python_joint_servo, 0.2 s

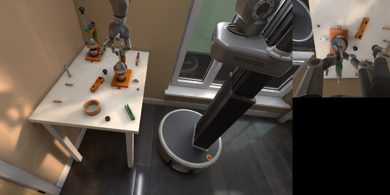R joints -14 43 -3 100 -9 36 -16, 639 110 988, 10 -1 -99, 94 32 9, 1, tips 0 -14 175, 30 99 175, 0 11 177, -30 100 175. Torso joints 915. Base. Camera 254 767 1426, 18 -65 -74, -93 -35 8
arm.servo_j([-0.240, 0.758, -0.049, 1.741, -0.156, 0.632, -0.286])
arm.gripper.move(0.001)
arm.move_thumb(0.000, -0.014, 0.175)
arm.move_index(0.030, 0.099, 0.175)
arm.move_middle(0.000, 0.011, 0.177)
arm.move_ring(-0.030, 0.100, 0.175)
torso.move(0.915)
base.move(0.000, 0.000, 0.000)

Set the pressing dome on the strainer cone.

arm.gripper.move(0.005)
arm.move_thumb(0.000, -0.016, 0.175)
arm.move_middle(0.000, 0.013, 0.178)
arm.move_ring(-0.030, 0.099, 0.175)
